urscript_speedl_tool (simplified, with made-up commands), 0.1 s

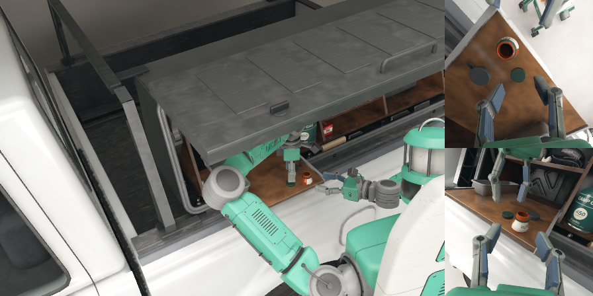R 237 1100 1172, -85 15 51, 52 0 86, 59. L 133 1074 1199, 0 100 1, -1 1 -100, 51. Base. Camera 1128, -6 62 78, 100 9 0

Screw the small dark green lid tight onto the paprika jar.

right: speedl(in_tool([-0.006, 0.006, 0.017, -0.06, 0.14, -0.01]), a=5)
right: rq_move(125)
left: speedl(in_tool([0.000, 0.000, 0.000, 0.00, 0.00, 0.00]), a=5)
left: rq_move(143)
set_base([0.000, 0.000, 0.00])
